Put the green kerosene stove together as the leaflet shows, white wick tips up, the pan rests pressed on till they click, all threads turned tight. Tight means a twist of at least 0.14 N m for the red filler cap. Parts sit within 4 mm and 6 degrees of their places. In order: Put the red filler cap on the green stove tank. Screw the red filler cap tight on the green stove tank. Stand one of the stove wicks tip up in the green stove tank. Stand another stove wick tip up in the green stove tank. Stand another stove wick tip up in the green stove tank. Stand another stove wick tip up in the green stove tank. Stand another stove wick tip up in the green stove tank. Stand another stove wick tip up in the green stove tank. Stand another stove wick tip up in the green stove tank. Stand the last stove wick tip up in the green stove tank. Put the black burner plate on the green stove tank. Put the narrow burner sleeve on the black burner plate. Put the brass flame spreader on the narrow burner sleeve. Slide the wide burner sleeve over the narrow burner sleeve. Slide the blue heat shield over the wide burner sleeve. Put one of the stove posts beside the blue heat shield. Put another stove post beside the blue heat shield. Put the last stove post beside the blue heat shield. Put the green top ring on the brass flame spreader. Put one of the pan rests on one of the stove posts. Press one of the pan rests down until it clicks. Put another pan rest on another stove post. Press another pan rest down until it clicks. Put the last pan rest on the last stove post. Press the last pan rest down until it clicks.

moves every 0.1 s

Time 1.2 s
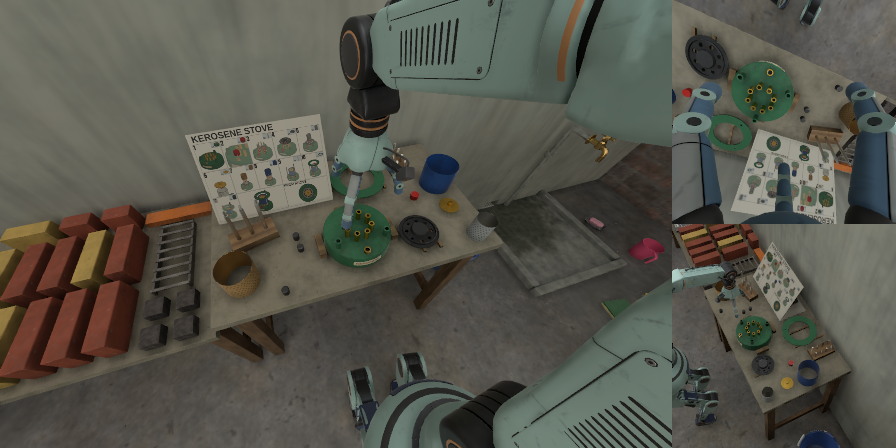C553 R511589337500600500401500485142t500418647i571541647m429541647e545505259 E492554

hold
B502498501
B507493503
B514485505
B521478507
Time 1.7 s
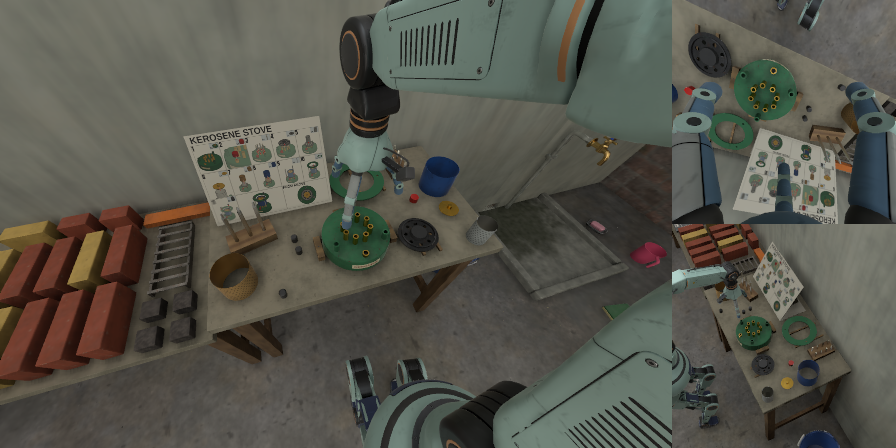C553 R511588337501600500401501485142t500418647i571541647m429541647e545505259 E492554

B526472509
B529470511
B531468512
B531468512
B529470510
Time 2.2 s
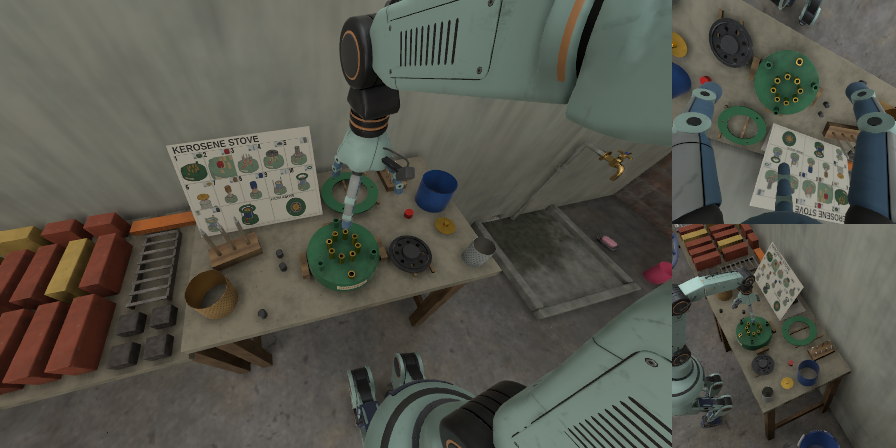C553 R511589337500600500401500485142t500418647i571541647m429541647e544505257 E492554

B525474509
B520479507
B514485506
B507493503
hold
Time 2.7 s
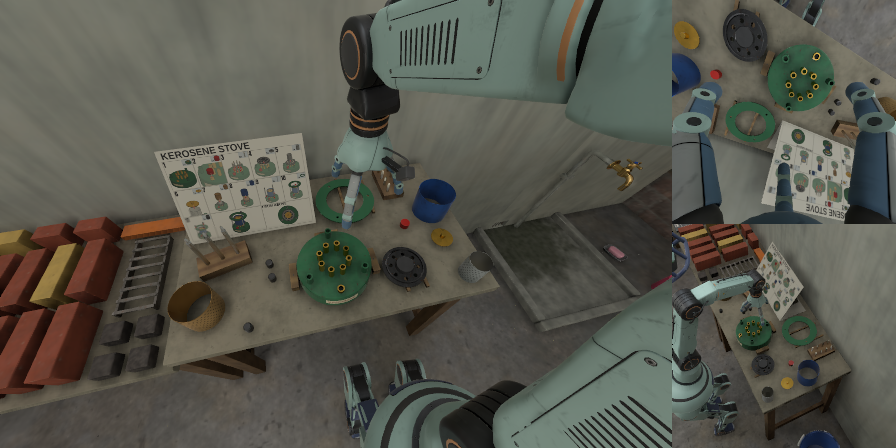C553 R511589337500600500401500485142t500418647i571541647m429541647e545505259 E492554

B500500500
B501499500
B502498501
B503497501
B504496501
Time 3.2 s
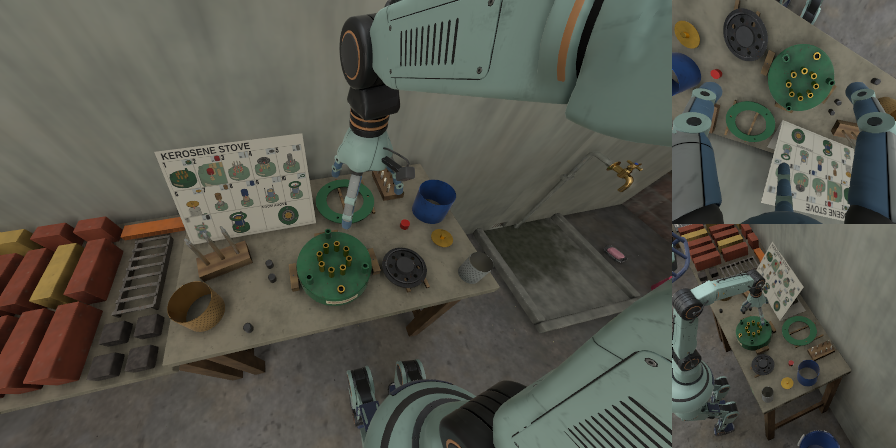C553 R511589337500600500401500485142t500418647i571541647m429541647e545505259 E492554

B504495501
B504495502
B505495502
B506495502
B506494502
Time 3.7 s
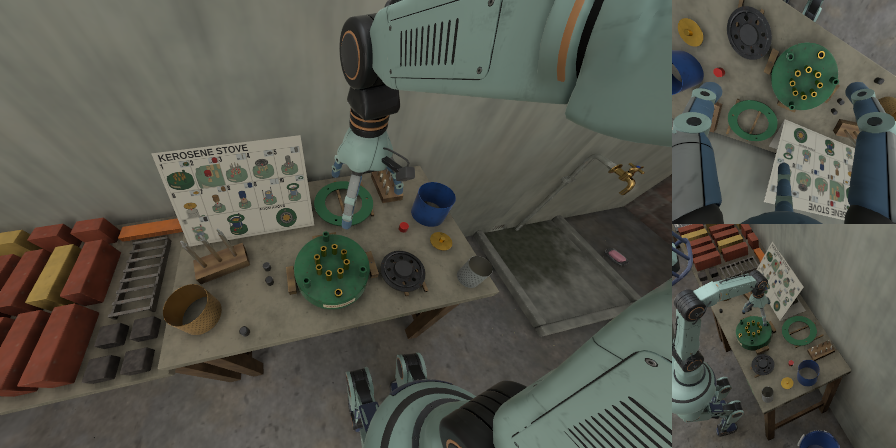C553 R511589337500600500401500485142t500418647i571541647m429541647e545505259 E492554

B506493502
B506493503
B506493503
B507493503
B507493502
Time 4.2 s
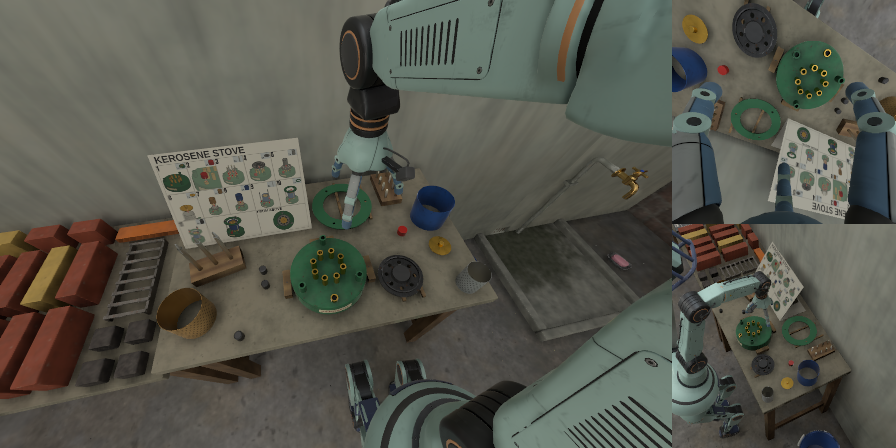C553 R511589337500600500401500485142t500418647i571541647m429541647e545505259 E492554

B508492502
B508492503
B507492503
B507492503
B507492503
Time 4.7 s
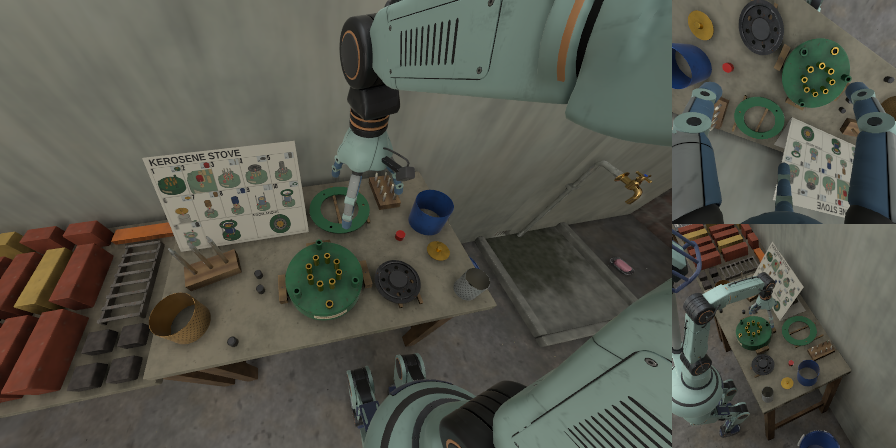C553 R511589337500600500401500485142t500418647i571541647m429541647e545505259 E492554

B507493503
B507493502
B507493502
B507493502
B506494502
